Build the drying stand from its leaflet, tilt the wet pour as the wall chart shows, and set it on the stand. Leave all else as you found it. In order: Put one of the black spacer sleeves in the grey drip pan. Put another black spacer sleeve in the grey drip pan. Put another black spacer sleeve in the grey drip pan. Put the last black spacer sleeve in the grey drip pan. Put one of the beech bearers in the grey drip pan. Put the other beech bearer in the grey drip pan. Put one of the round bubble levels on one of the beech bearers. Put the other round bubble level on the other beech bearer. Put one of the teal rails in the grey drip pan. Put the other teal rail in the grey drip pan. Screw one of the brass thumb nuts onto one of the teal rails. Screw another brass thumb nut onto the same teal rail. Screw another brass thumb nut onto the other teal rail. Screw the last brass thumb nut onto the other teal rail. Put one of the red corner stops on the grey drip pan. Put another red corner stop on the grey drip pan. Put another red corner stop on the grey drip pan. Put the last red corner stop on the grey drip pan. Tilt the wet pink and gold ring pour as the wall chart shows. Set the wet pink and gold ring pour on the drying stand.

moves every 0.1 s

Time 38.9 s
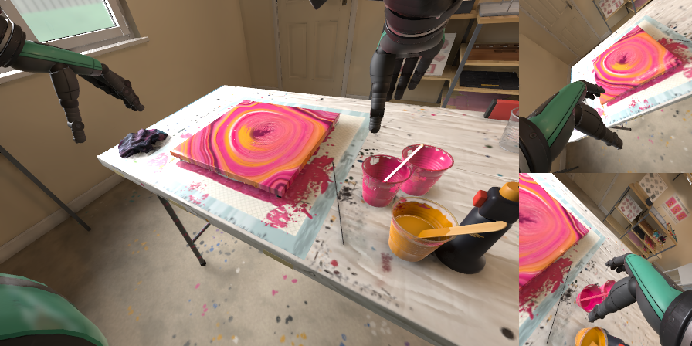C540 R548544340500600500545500590096t515488623i521606624m504606625r487607622l472604602e593516255 L431534344500600500456500410096t515512623i521394624m504394625r487393622l472396602e383544273 E528526

hold
R500497499 L500497499
R499490499e498489497 L500491499e501496502
R499482498501500500500e496478494 L500484498501500499500e502490502
R499475498e494470491 L500477498e501482500
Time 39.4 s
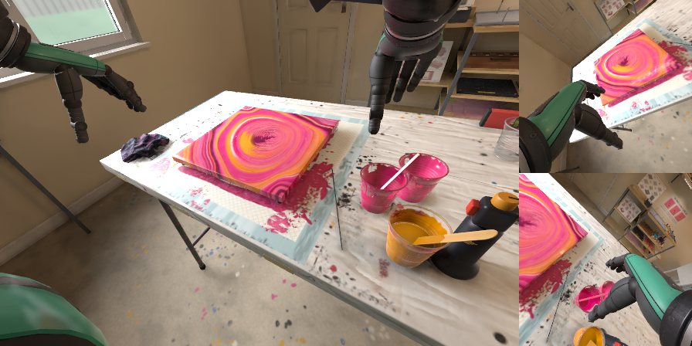C539 R549544341501600501545499589096t515488623i521606624m504606625r487607622l472604602e593517255 L432535346500600501456501410096t515512623i521394624m504394625r487393622l472396602e385547276 E528526

R500473498e493469491 L499474498e500476500
R500470499e492468492 L500470499e500472502
R500474500500500500500e493471493 L501474500e500475501
R500479500e494475494 L501478501e499477499
R500482500e494478495 L501481500e499479498
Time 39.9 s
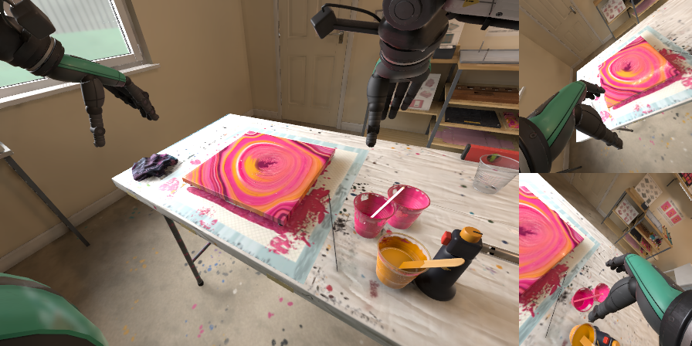C536 R553545347501600501545499589096t515488623i521606624m504606625r487607622l472604602e592516257 L436536353500600501455501411096t515512623i521394624m504394625r487393622l472396602e388549284 E528526

R500481500e494478495 L500481499e499479498
R500481500e494478495 L500481500e499480498
R500482500e495480496 L501482500500501500500e499480498
R501484500e495481496 L501484500e499481498
R501485500e496481496 L501484500e499482498
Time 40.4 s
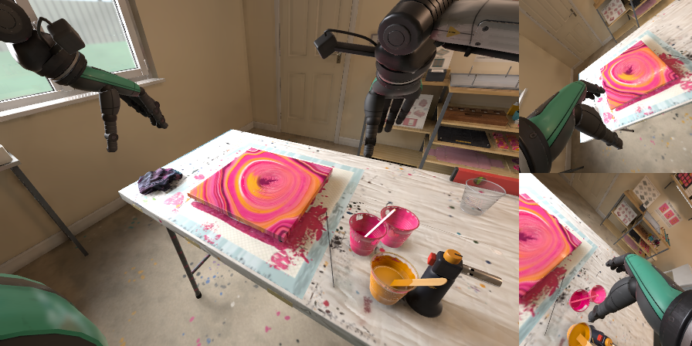C533 R556547352501600501546499589096t515488623i521606624m504606625r487607622l472604602e592516260 L439538357500600501454501411096t515512623i521394624m504394625r487393622l472396602e390549288 E528526

R500486500e496483497 L501485500e500484498
R500482501e494479497 L501481501e500480499
R500481501e494478496 L500481501e500479499
R500484500e495480497 L500483500e500481499
R501487500499500500500e496482497 L501487501500500500500e501485499
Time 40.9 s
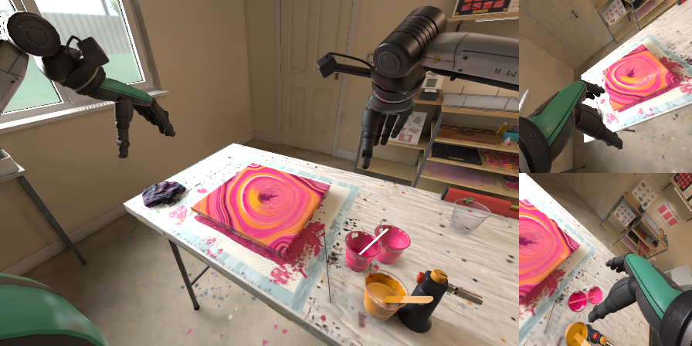C531 R558550356501600500546499589096t515488623i521606624m504606625r487607622l472604602e592518262 L442541362500600500454500411096t515512623i521394624m504394625r487393622l472396602e392551292 E528526

Re497487498 L502493501e503492500
R501499501 L501498501e503498502
Le501502501
hold
L500497500500500500500
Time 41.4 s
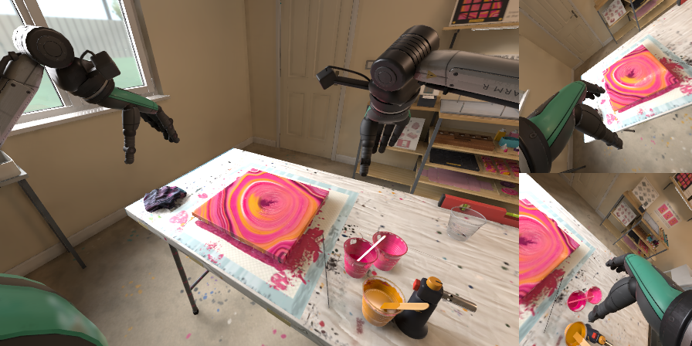C530 R559553358501600499546500589096t515488623i521606624m504606625r487607622l472604602e591518262 L443543364500600500454500411096t515512623i521394624m504394625r487393622l472396602e394553293 E528526

hold
hold
R498500499500500502500
R495502499500500506500e503501498
R492505498500501510500e505501497
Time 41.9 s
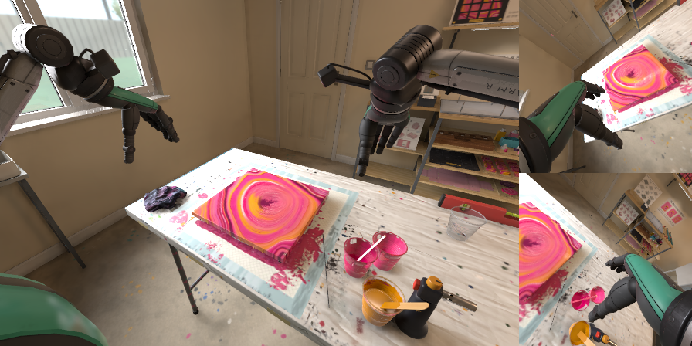C530 R558553358497600500546502589096t515488623i521606624m504606625r487607622l472604602e592518262 L443543364500600500454500411096t515512623i521394624m504394625r487393622l472396602e394552293 E528526

R489506496500501514500e508503496
R485505495499502519500e510505495
R481505494499502523500e510508496
R479503493498504527500e513511493
R477498492498505531500e515510491
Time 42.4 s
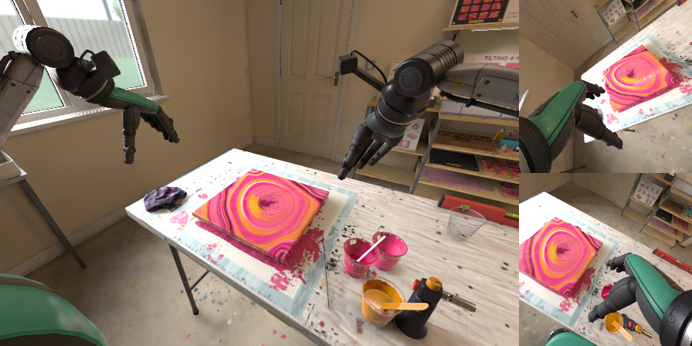C530 R547556355457590499545523586096t515488623i521606624m504606625r487607622l472604602e597522260 L443543364500600500454500411096t515512623i521394624m504394625r487393622l472396602e394552293 E528526

R476495490496506535500e516513490
R477488490495508538500e517514488
R479480489494510541500e518515486
R483474489492512545500e519516484
R490465491489514548500e519517482
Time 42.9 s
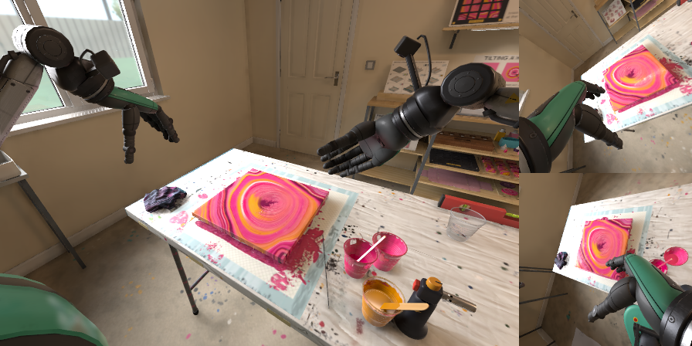C530 R534545350408538505529561574096t515488623i521606624m504606625r487607622l472604602e606529253 L443543364500600500454500411096t515512623i521394624m504394625r487393622l472396602e394552293 E528526

R500460492487515550500e519518480
R510456494485516552500e519519478
R522453496482516554500e518518476
R535457497479516555500e517519475
R547459499478517556500e516518473
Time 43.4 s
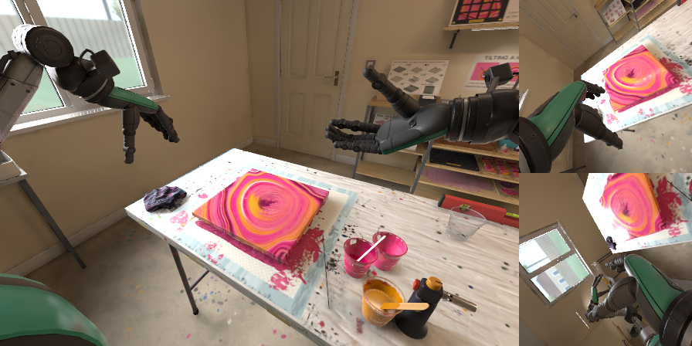C530 R544519349419454536474584548096t515488623i521606624m504606625r487607622l472604602e615538241 L443543364500600500454500411096t515512623i521394624m504394625r487393622l472396602e394552293 E528526

R557467500476517557500e515518470
R565477500474516558500e514516468
R571488499473515558500e512515468
R574501497473514557500e510515468
R573513493472513557500e509512465
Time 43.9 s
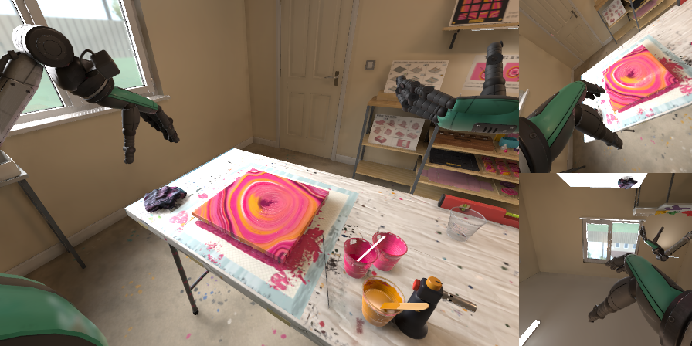C530 R583512350500439579414541531096t515488623i521606624m504606625r487607622l472604602e622545225 L443543364500600500454500411096t515512623i521394624m504394625r487393622l472396602e394552293 E528526

R569525489472513556500e507510465
R564534484472513554500
R557541477473513553500
R550546470473514551500e502503462
R542548464474515548500e500501462
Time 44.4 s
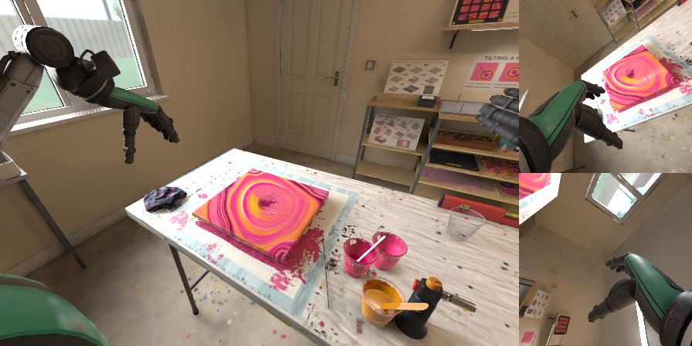C530 R615535339549512586418473550096t515488623i521606624m504606625r487607622l472604602e625548205 L443543364500600500454500411096t515512623i521394624m504394625r487393622l472396602e394552293 E528526

R535547457474515546500e499494459
R529544450475517543500e497488458
R521540445475517539500e494486458
R513534442476517535500e492482460
R506529442477517531500
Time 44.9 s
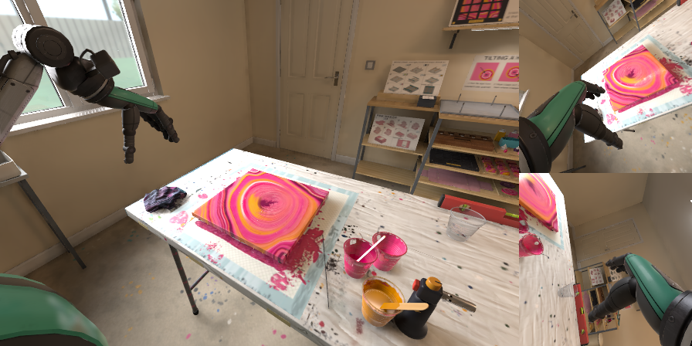C530 R627559310537578551467460585096t515488623i521606624m504606625r487607622l472604602e623541183 L443543364500600500454500411096t515512623i521394624m504394625r487393622l472396602e393552293 E528526

R500523445479517526500
R495517450480515522500
R492514454482513520500e487478477
R491511459484512517500
R489509465485510514500
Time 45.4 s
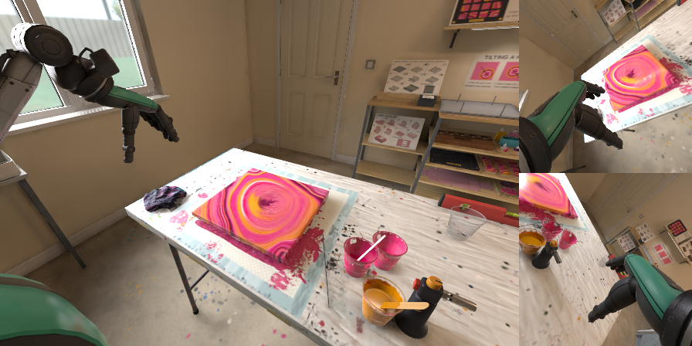C530 R622568283512598515502484599096t515488623i521606624m504606625r487607622l472604602e616530168 L442543364500600500454500411096t515512623i521394624m504394625r487393622l472396602e394552293 E528526

R490505471488508511500
R491504476490507509500
R493503482492505506500e494489493
R495501489495503504500
R497500495497502502500
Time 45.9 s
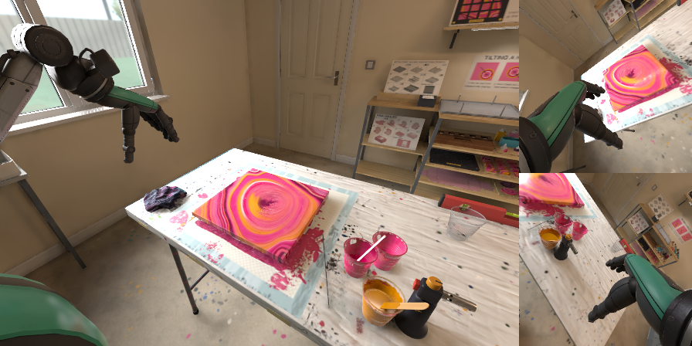C530 R618570273500600501513499599096t515488623i521606624m504606625r487607622l472604602e612524164 L443543364500600500454500411096t515512623i521394624m504394625r487393622l472396602e394552293 E528526

R499500498
hold
hold
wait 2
L503500500500501500500
L509499501501502501500
